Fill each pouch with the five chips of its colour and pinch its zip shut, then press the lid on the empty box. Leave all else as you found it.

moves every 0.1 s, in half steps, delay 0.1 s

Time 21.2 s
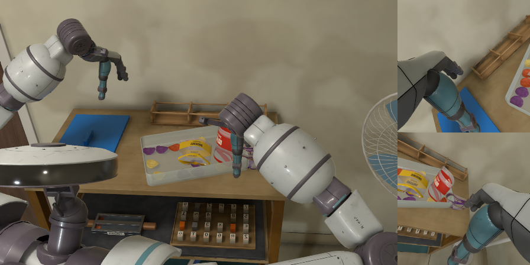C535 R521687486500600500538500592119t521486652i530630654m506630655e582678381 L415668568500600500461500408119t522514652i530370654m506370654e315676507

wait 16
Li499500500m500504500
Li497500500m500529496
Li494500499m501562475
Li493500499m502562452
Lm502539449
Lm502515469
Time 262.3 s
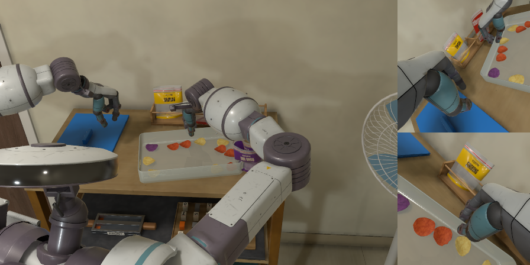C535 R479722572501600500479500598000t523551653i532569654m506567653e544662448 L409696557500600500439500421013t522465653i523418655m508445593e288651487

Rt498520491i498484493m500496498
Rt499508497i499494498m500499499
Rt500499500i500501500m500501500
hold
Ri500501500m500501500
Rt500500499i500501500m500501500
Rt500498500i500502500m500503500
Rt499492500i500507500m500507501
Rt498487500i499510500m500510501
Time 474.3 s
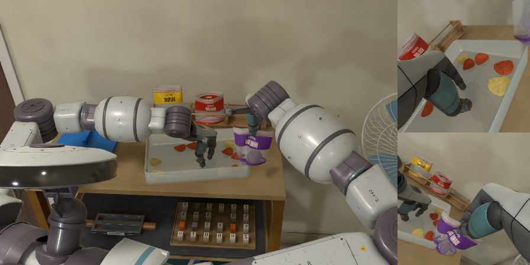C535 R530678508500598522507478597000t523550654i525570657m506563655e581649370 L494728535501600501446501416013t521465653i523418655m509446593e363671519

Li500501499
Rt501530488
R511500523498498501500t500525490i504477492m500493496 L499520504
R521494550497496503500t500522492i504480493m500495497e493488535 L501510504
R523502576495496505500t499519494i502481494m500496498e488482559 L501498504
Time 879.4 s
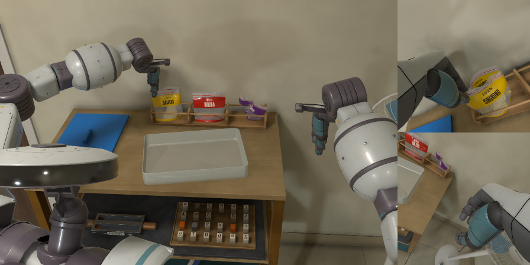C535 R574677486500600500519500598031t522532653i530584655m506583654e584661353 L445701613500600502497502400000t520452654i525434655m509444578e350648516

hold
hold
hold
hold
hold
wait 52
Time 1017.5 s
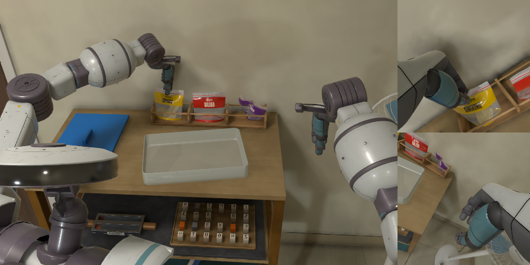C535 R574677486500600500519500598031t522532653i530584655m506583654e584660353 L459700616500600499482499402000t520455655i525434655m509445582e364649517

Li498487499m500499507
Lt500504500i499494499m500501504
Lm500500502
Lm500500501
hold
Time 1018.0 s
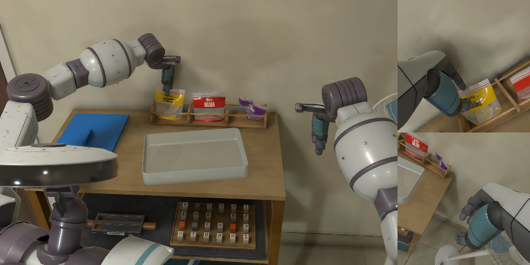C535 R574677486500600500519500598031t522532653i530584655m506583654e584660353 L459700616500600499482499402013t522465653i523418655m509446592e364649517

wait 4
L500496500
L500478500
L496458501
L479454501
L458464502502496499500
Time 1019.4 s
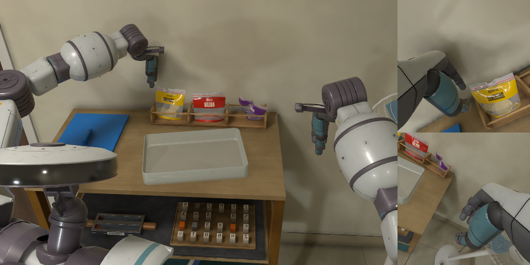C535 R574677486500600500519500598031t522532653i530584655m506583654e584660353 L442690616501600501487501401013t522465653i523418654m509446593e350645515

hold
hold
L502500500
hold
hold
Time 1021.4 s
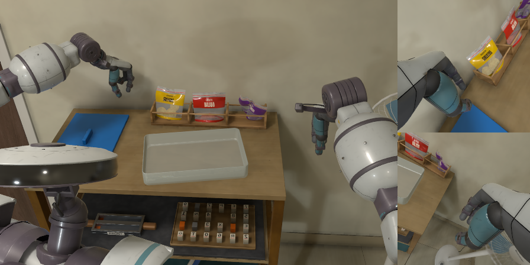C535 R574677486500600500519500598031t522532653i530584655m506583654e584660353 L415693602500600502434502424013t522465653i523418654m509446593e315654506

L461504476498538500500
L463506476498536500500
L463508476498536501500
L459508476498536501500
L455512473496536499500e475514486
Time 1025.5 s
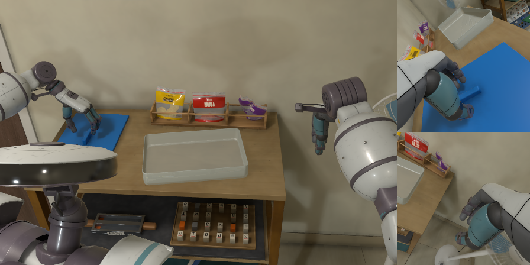C535 R574677486500600500519500598031t522532653i530584655m506583654e584660353 L376720577500600500401500512053t521477653i530401655m506407655e290671492

L500516502t500498500i500505500
L500512500t500497500i500504500
L500510500t500495499i500505499m500502499
L500510500t500499500i500502500m499500500
L500510500m500499500
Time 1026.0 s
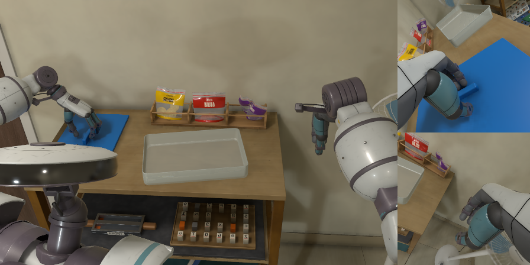C535 R574677486500600500519500598031t522532653i530584655m506583654e584660353 L376724577500600500401500512043t521474653i530411655m506411654e290673492

L500508500t500501500m500499500
L500504500
hold
hold
Lt500499500i500502500m500501500
Lt500496500i500506500m500504500
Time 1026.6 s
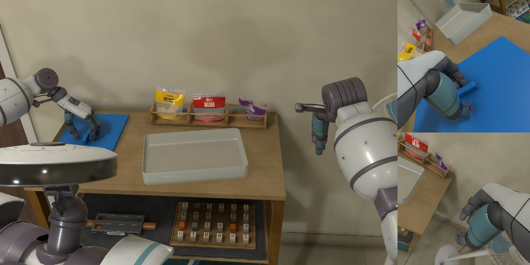C535 R574677486500600500519500598031t522532653i530584655m506583654e584660353 L376726577500600500401500512042t521474653i530411655m506411654e290674492

hold
Lt500496500i500506500m500505500
Lt500497500i500501499m500504500
Lt500497500m500504500
Lt500497500i500499500m500504500
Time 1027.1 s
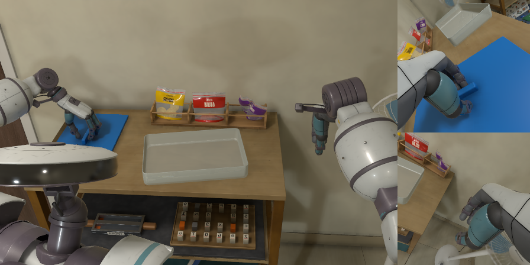C535 R574677486500600500519500598031t522532653i530584655m506583654e584660353 L376726577500600500401500512031t522468653i530418654m506417654e290674492

Lt500496500i500498500m500505500
Lt500496500m500505500
Lt500496500i500499500m500505500
Lt500497500i500499500m500505500
Lt499497500i500499500m500505500
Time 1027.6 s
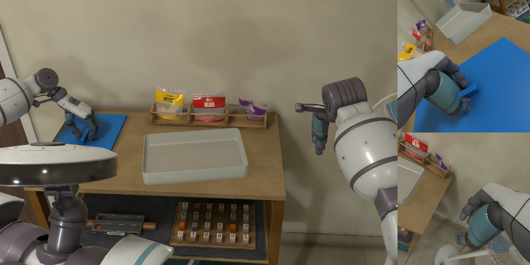C535 R574677486500600500519500598031t522532653i530584655m506583654e584660353 L376726577500600500401500512023t522463653i530415654m506424655e290674492

Lt499497500m500505500
Lt500497500i500499500m500505500
Lt501496499i500502500m500502499
Lt502484495i500510498m500505497
Lt503473490i500517495m501508495
Lt503472489i500516495m501511495
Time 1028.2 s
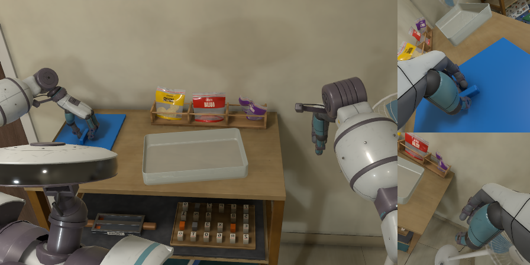C535 R574677486500600500519500598031t522532653i530584655m506583654e584660353 L376726577500600500401500512016t522459653i530418654m506427655e290674492

L500494500i500512496m501513494
L500468500t500476491
L502438499e500478500
L509420496e503472503
L516422494500498500500e507474506
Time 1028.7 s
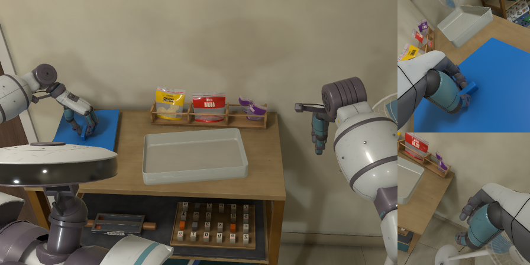C535 R574677486500600500519500598031t522532653i530584655m506583654e584660353 L376720577500600500401500512010t524455652i530423652m506427654e290671492

L525442492500486500500
L531468489500472500500
L538484487500466500500
L545484484500464500500t499477491i499513496
L550484481500462500500
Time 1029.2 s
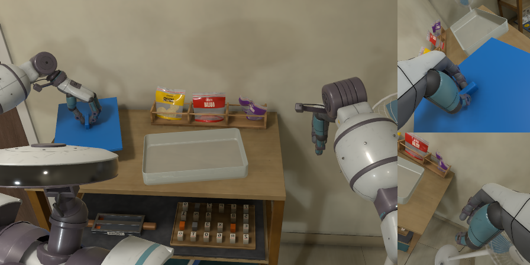C535 R574677486500600500519500598031t522532653i530584655m506583654e584660353 L384707575500600500400500495010t524455652i530423652m506427654e289667491

L554484480500462498500e492486492
L561482478500464498500e499482498
L570482476500464498500e505480503
L575486473500462500500
L574486475502462500500
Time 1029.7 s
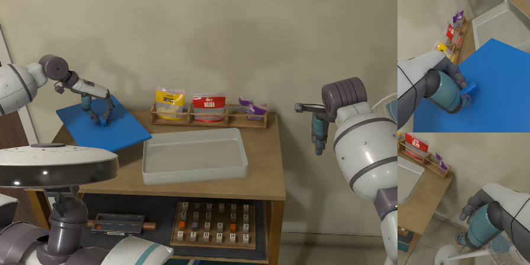C535 R574677486500600500519500598031t522532653i530584655m506583654e584661353 L399702569500600499408500461010t524455652i529423653m506427654e289663490

L572490474502462500500t498477491
L570492474500462498500
L566494475500462498500
L563498476500462500500e537474524
L574498475502464500500
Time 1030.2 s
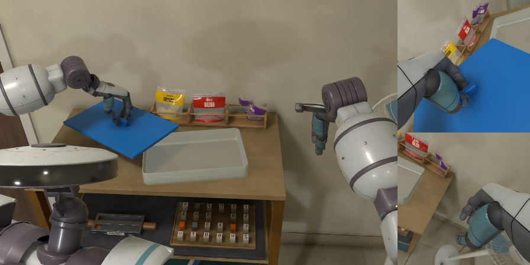C535 R574677486500600500519500598031t522532653i530584655m506583654e584660353 L419700562500600500427500431010t523455652i529423653m506427654e296659495

L588498470502464500500
L597502466500462500500e588476546
L601502465500462500500e596468544
L601500465502462500500e609468543
L599500464502462500500t497477491m501514494e614474540
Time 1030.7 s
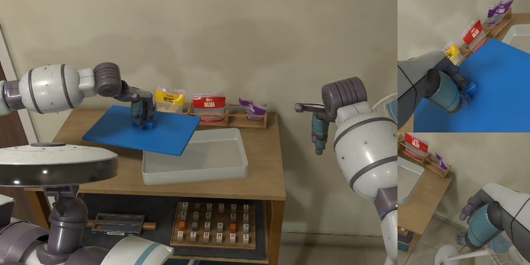C535 R574677486500600500519500598031t522532653i530584655m506583654e584660353 L442700554500600500455500411010t523455652i529423653m506427654e316651506

L601496465500462500500e625470535
L599500464500462500500e629470527
L595502465502464500500
L588500470502464500500
L570510474500470502500
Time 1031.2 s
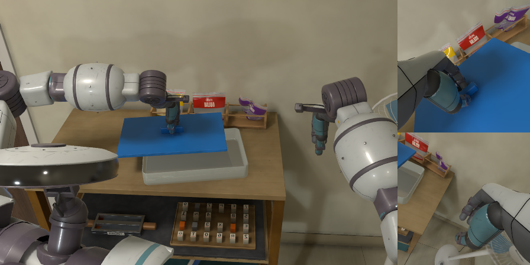C535 R575677486500600500519500598031t522532653i530584655m506583654e584660353 L469700545501600500489500401010t523455652i529423653m506427655e349644515

L552520480500480502500e575498504
L534536488500490500500e547508503
L518544494e524514504
L507532498e507516504
Le500508502
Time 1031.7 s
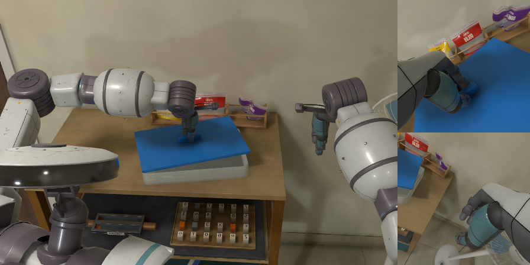C535 R575677486500600500519500598031t522532653i530584655m506583654e584660353 L482708540500600500506500400010t523455652i529423653m506427655e367646516

L498500500
hold
Lt496478491
L504502499502506500500
L507504498504512501500
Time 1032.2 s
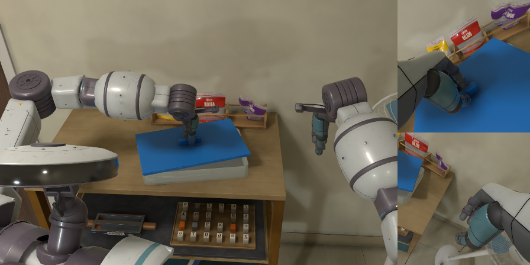C535 R575677486500600500519500598031t522532653i530584655m506583654e584660353 L482709540500600500506500400010t522455652i529423653m506427655e367647517

L507504496502514500500
L507504496502514500500
L507504496502514499500
L507504496502514499500
L504502499502510500500
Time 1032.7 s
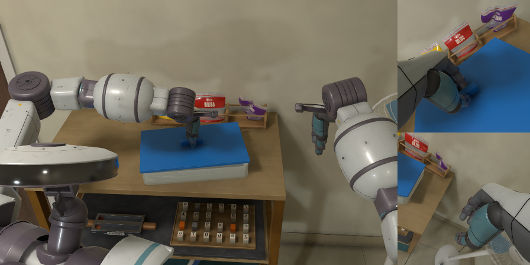C535 R575677486500600500519500598031t522532653i530584655m506583654e584660353 L484710539500600502493502400010t522455652i529424653m506427655e366648517

Le502494499
L500500500
hold
hold
hold
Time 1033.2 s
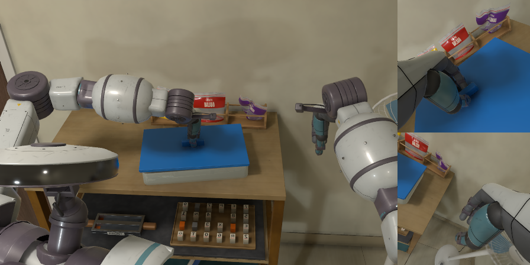C535 R574677486500600500519500598031t522532653i530584655m506583654e584660353 L484711539500600503489503401010t522455652i529424653m506427655e365647517

L500500500500498500500
hold
L500502500500498500500
L500502500500496500500
hold
hold
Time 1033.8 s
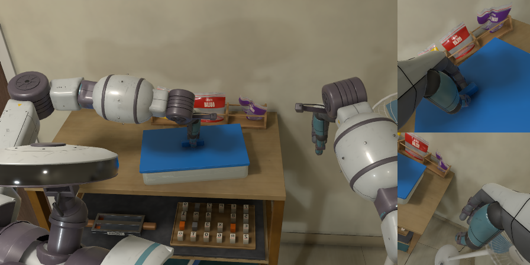C535 R574677486500600500519500598031t522532653i530584655m506583654e584660353 L484711539500600503492503400010t522455652i529424653m506427655e366648517

L500500502500498500500
hold
hold
hold
L502504500
L502506500
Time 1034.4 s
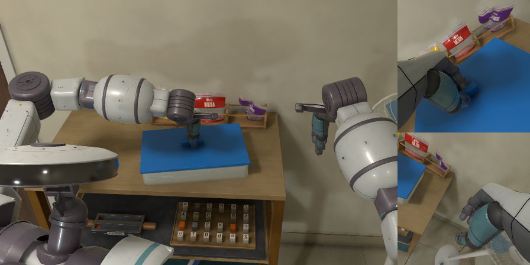C535 R574677486500600500519500598031t522532653i530584655m506583654e584660353 L484711540500600503493503400010t522455652i529424653m506427655e366648517

L500508500
L500510500t496478492i501512496m501515493
L500510500
L500510500
L500512498
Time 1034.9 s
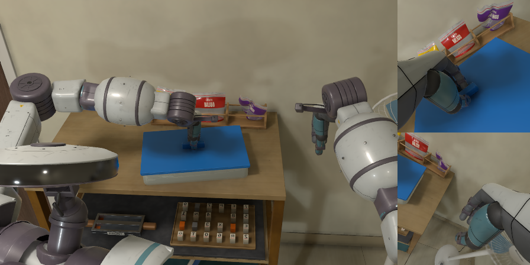C535 R574677486500600500519500598031t522532653i530584655m506583654e584660353 L484714540500600503493503400010t522456652i530424653m506427655e367649517

L500514498
hold
L500514500
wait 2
L500522500
L500530500e500504502
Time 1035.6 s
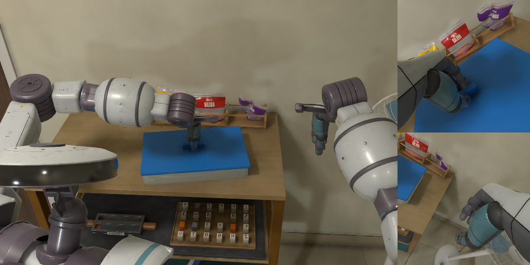C535 R574677486500600500519500598031t522532653i530584655m506583654e584660353 L484714540500600504493504400010t522456652i530424653m506427655e367650517

L500538500t503474489i499511496m500512495e500510502
L500544500
L500550500
L500556502
L500556502
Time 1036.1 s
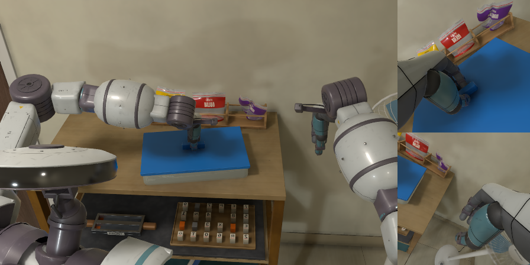C535 R574677485500600500519500598031t522532653i530584655m506583654e584660353 L484715539501600505493505400009t522454651i530423652m506426654e367650517

hold
hold
L499536504
L499516504
L501496502e499488498
L500480502
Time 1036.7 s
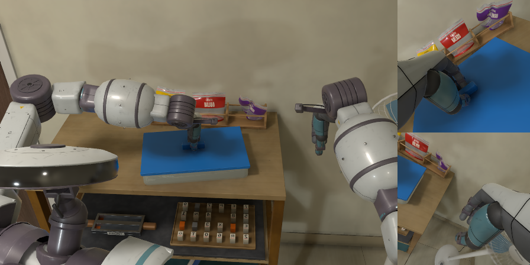C535 R574677486500600500519500598031t522532653i530584655m506583654e584661353 L484715539500600504492504400010t522454651i530423652m506426655e367650517

L500478500
hold
hold
hold
L500508502
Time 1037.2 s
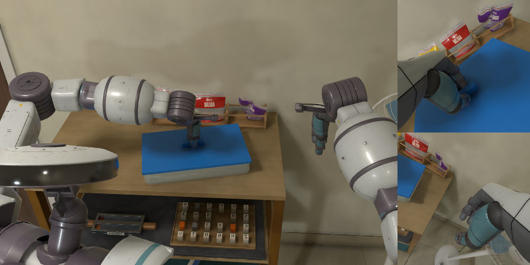C535 R574677486500600500519500598031t522532653i530584655m506583654e584660353 L484712539500600503493503400010t523454651i530422653m506426655e367648517

L500516500
L500514500
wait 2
Lt501482493i500510497m500509496
Lt500494498i500503499m500503499
Lt500501500i500499500m501500500
Lm500499500
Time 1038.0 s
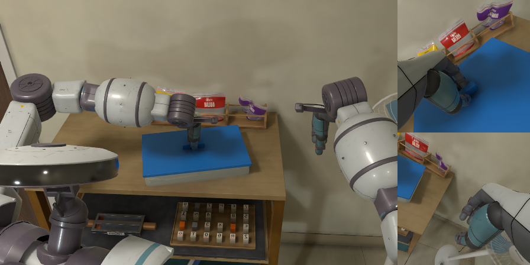C535 R574677486500600500519500598031t522532653i530584655m506583654e584660353 L484715540500600503492503400011t523455651i530422653m505426655e367650517

Li500499500m500499500
Lt500501500
Lt500502500i500497500m500497500
Lt499510500i500491500m500491499
Lt499514501i500487501m500486499
Lt499515501i500486501m500486499
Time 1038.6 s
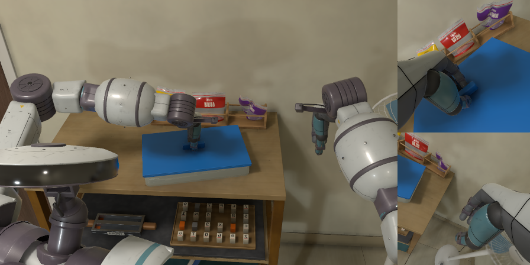C535 R574677486500600500519500598031t522532653i530584655m506583654e584660353 L484715540500600503493503400026t523462652i530414653m506419655e367650517

Lt499512501i500490501
Lt499507501
Li500499500
Lt500503500i500501500
Lt500502500i500502500
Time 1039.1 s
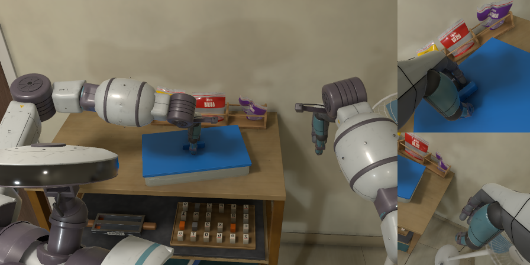C535 R574677486500600500519500598031t522532653i530584655m506583654e584660353 L484715540500600503493503400051t521477653i530403654m506407654e367650517

Lt500502500i500503500
hold
Li500503500
L500496500
L500470500
L499438498e494464492
L492418492e490454489
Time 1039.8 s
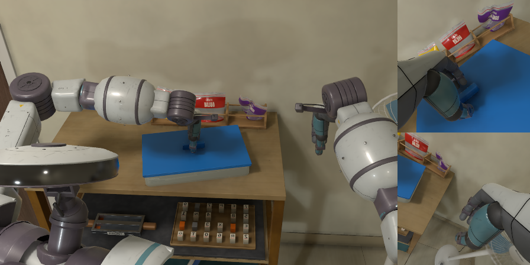C535 R575677486500600500519500598031t522532653i530584655m506583654e584660353 L484710540500600503492503400050t521478653i530407654m506407654e367649517

L481414483500502500500t500499500e478456488
L464422471500508500500e455464489
L446432460498512500500e437468487
L436438451498514501500
L433442447498514501500
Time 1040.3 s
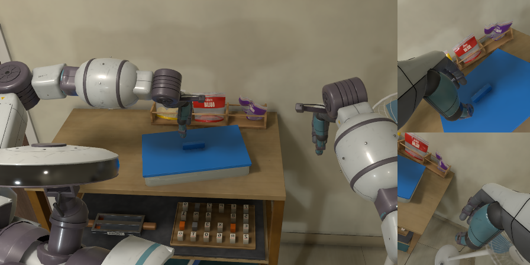C535 R575677486500600500519500598031t522532653i530584655m506583654e584660353 L475690532500600503486503401050t522477653i530407654m506407654e357638514

L431442444498512501500
L433444447496512501500e429478479
L440450452496512501500e433478478
L450460461498510501500
L471478476
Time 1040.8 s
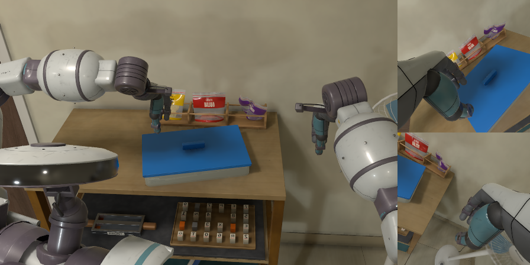C535 R574677486500600500519500598031t522532653i530584655m506583654e584660353 L457674517501600502474502403050t522477653i530407654m506407654e335632508

hold
hold
hold
hold
hold
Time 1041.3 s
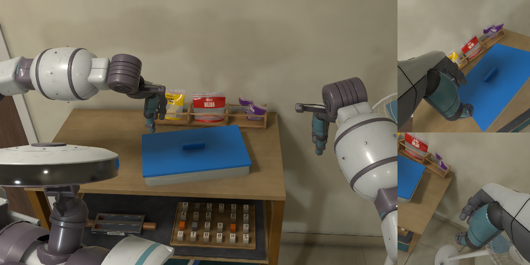C535 R575677486500600500519500598031t522532653i530584655m506583654e584660353 L456673516500600502474501404050t522477653i530407654m506407654e334631507

hold
hold
hold
hold
hold
